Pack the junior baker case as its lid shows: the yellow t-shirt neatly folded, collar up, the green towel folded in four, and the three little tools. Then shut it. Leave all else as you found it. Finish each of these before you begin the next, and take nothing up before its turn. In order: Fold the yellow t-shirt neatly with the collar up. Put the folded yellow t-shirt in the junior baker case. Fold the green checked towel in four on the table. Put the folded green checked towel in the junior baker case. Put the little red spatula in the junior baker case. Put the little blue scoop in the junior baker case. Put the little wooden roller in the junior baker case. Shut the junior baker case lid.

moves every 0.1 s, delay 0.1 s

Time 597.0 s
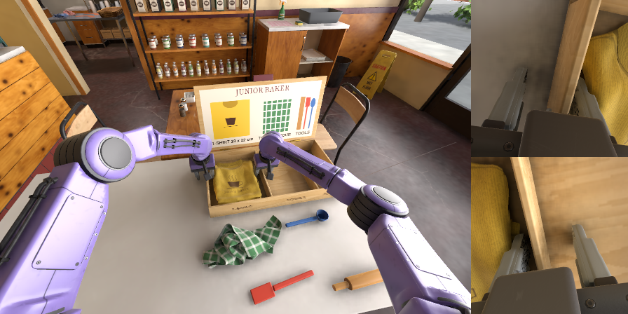C546 R528659378497598520599499517050e579596299 L467659374498599514599500517050e439556304 E500546

R494500499 L507500501
R494500499 L506499501
R494500499 L506499501
R495500499
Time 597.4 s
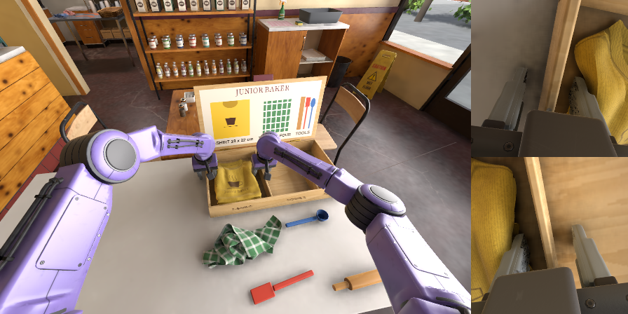C546 R526659378497598520599499517050e577596300 L469659374498599514599500517050e441557304 E500546

R496499499 L504500500
hold
hold
hold
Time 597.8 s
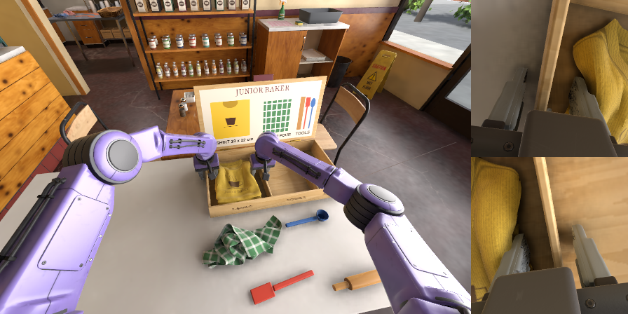C546 R525659378497598520599499517050e577595300 L470659374498599514599500517050e442557304 E500546

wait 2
R505500501 L495500499
R509500501 L490499498
R512498502e507502497 L487497498
R512495501 L487494498
